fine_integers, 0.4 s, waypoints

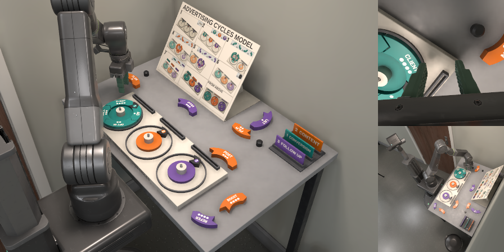R 396 367 76, 1 0 -100, 77 63 0, 42. Base. Camera -210 -767 1040, 46 57 -68, 77 -63 0
39592,36681,7553,13406,28336,6,4170,0,0,0

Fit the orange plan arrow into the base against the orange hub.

47445,43482,7376,21081,23310,67,4570,1,-5,-2
